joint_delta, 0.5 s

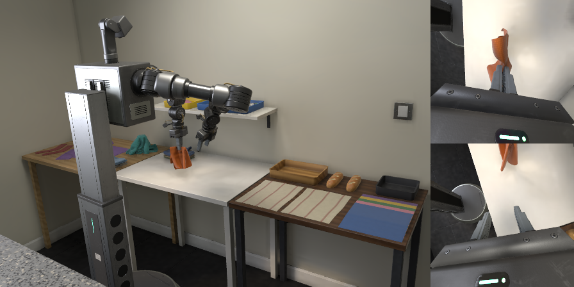R joints 64 70 -91 134 -46 -15 50, 360 -257 1060, 16 50 -85, 98 -3 17, 50. L joints 88 -5 -123 91 -57 -2 -79, 448 2 986, 0 0 -100, 100 8 0, 4. Torso joints 940. Base. Camera -1066 -1552 1645, 73 62 -29, 63 -77 -6

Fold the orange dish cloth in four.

R467465500473545467515490 L498499496475505512480503 B500500500
